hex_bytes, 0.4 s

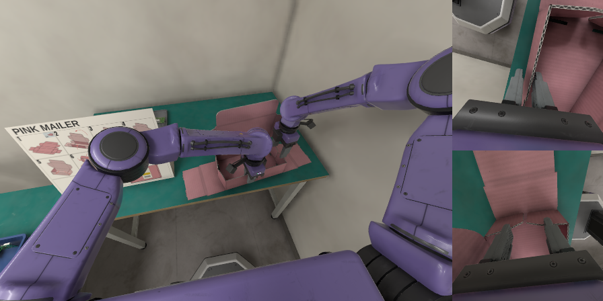R 225 542 436, 1 100 0, 32 0 -95, 56. L 90 569 318, -1 100 1, -33 -1 95, 20. Base. Head -9 52. Camera 1422, 0 78 62, 100 0 0

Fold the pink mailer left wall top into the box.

7687FF7FC7FF80381467EA4184752E80E7F954BC99800800800800800
